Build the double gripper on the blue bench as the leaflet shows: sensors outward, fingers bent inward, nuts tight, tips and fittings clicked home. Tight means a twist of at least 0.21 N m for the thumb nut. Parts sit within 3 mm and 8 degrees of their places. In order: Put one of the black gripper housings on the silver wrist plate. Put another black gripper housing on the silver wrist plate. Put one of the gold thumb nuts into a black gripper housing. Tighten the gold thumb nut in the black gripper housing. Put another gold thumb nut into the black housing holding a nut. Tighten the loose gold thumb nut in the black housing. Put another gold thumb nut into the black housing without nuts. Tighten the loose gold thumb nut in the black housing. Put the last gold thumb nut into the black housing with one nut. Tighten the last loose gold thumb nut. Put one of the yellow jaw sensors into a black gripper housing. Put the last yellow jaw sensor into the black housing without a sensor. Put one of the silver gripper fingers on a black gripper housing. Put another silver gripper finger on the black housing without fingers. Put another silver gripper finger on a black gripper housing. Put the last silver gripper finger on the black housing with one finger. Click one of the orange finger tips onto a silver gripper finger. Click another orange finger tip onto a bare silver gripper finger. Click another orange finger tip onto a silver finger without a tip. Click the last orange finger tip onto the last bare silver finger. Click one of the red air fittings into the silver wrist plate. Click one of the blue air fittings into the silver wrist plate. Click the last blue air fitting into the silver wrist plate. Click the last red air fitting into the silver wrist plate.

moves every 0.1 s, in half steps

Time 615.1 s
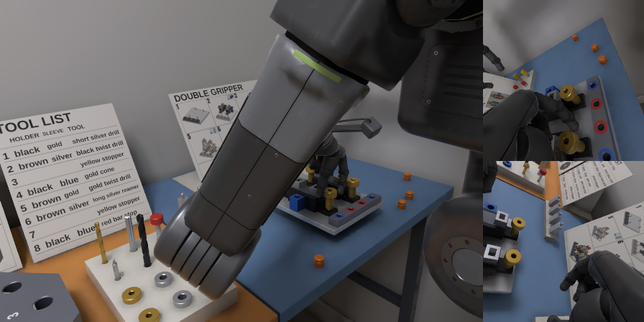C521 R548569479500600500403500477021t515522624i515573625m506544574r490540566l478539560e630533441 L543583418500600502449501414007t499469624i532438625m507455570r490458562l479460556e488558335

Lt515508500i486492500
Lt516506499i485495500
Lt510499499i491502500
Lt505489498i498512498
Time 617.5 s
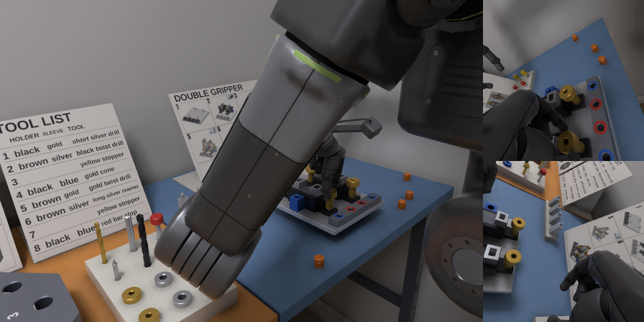C521 R548569479500600500403500477021t515522624i515573625m506544574r490540566l478539560e630533441 L544583418500600502449501414015t516474624i515433625m507455570r490458562l479460556e489558335

Lt501479494i503520494
Lt497481495i503519495
Lt496481494i503519494
Lt497480494i504520493
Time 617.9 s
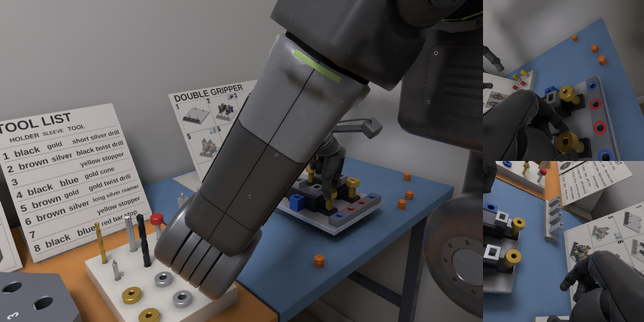C521 R548569479500600500403500477021t515522624i515573625m506544574r490540566l478539560e630533441 L544583417500600502449501414012t514472624i516435625m507455570r490458562l479460556e489558335

Lt498479494
Lt498478494i504520493
Lt499476494i503520493
Lt501476495i502520494
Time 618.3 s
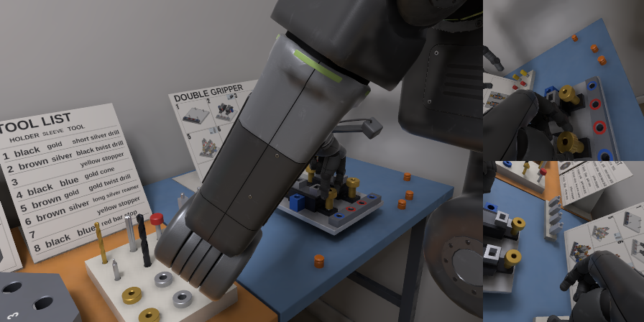C521 R548569479500600500403500477021t515522624i515573625m506544574r490540566l478539560e630533441 L544583417500600502449501414009t507470624i524438625m507455570r490458562l479460556e489558335

Lt503476495i499520493
Li497519493
Lt496497500i504501500
Lt495500500i505498500
